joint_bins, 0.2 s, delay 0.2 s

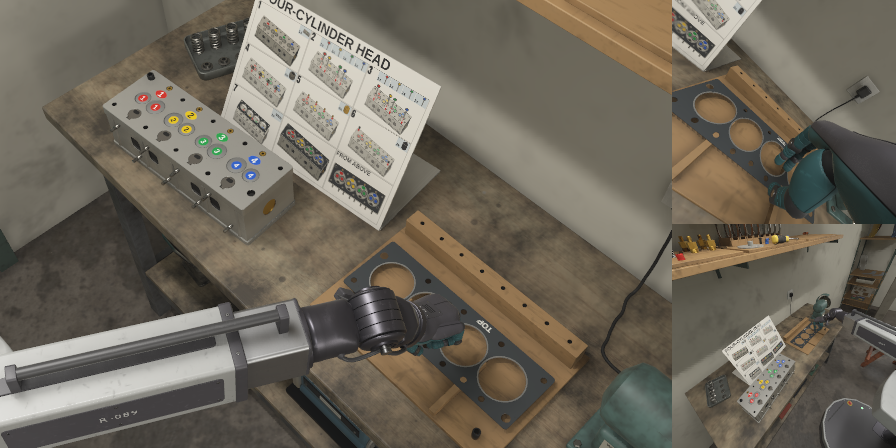R joints 12 85 64 13 -48 -31, 692 -96 108, 4 -10 -99, 98 20 2, 23, tips 15 28 122, 24 66 123, 7 67 123, -9 31 78, -18 32 70. Torso joints 708. Base. Camera 266 -555 1274, 29 51 -81, 87 -50 0

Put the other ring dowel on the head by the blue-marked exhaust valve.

142 124 142 136 128 113 63 128 128 128 128 128 128 128 128 128 128 128 128 128 128 128 128 128 128 128
